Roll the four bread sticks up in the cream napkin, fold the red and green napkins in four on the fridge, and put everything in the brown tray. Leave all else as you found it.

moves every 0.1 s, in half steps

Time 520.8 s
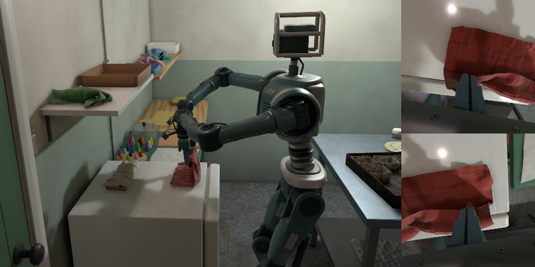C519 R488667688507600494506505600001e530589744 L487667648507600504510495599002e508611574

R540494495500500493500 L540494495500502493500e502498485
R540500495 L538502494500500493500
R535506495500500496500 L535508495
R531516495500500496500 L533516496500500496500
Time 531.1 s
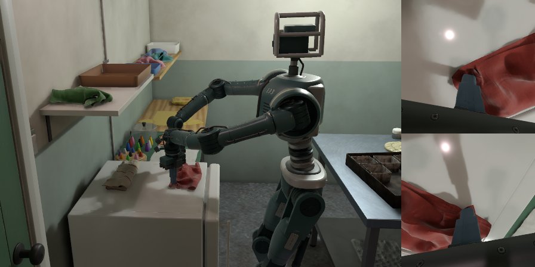C519 R470689691501600501447500585000e523602732 L471688644500600500574500567000e510617581

R501514498 L500516500
R501510498 L500512500
R502508501 L500510500
Re500498500
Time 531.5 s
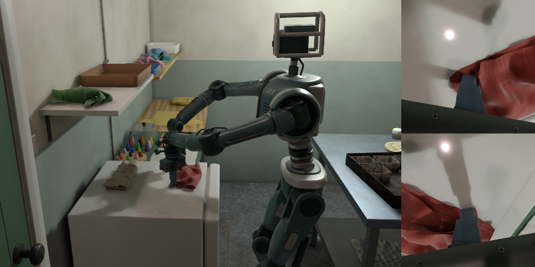C519 R471691691501600501447500585000e523603732 L470691644500600500574500567000e510619582

R500502500
hold
R500502500
hold
hold
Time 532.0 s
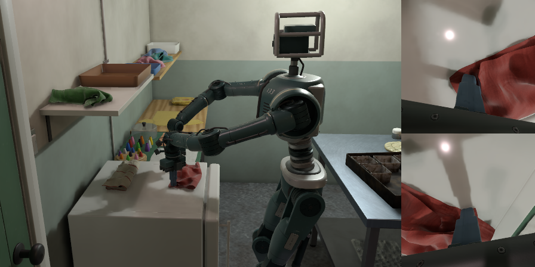C519 R471691691500600501447500585000e523603731 L471691644500600500574500567000e510619582

R500502504498502499500
R498502508498504499500 L500506500
R498502511500508500500
R499504513500510500500
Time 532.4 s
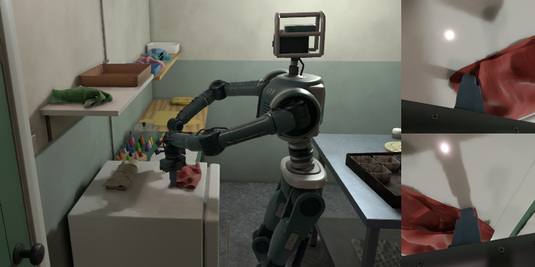C519 R471692692501600500450500587000e523603732 L470691644500600500574500567000e510619582

R499502513500512500500
R500502516500512500500
R501504514500512500500
R501502514500512500500
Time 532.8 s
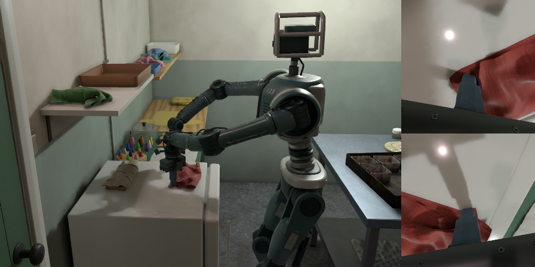C519 R471692695501600500458500591000e524603734 L470691644500600500574500567000e510619582

R503502515500512500500
R503504515500512500500
R504502514500512500500e501492505
R504502514500510500500
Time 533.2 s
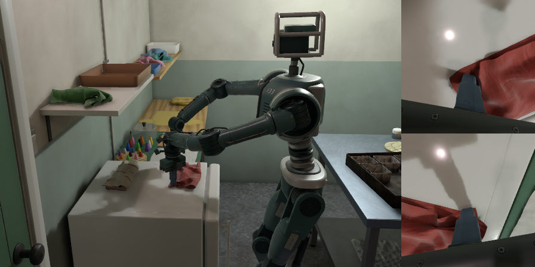C519 R472691698500600500466500594000e525602736 L470691644500600500574500567000e510619582

R502504513500508500500
R502504508500506500500
hold
R501502503501502498500
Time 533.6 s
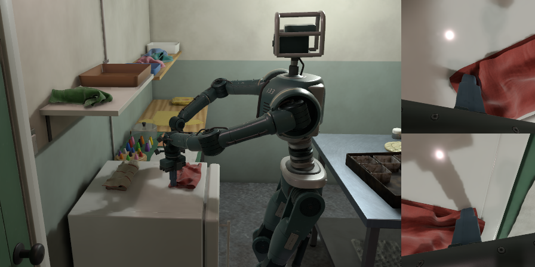C519 R472691700500600500470500595000e526602737 L470691644500600500574500567000e510619582

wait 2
R501504498 L499504497
R501506498
L498504496
L496502495
L495502493
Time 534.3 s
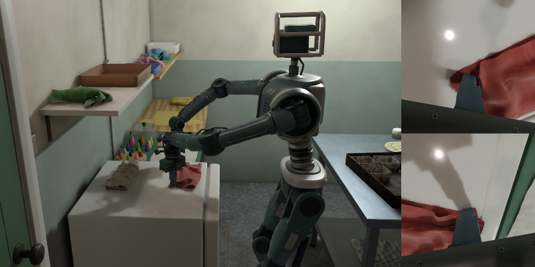C519 R472692700501600500470500596000e526602737 L470691644500600500574500567000e510619582

L493502491
L493502489
L493502489
L494502487e498492492
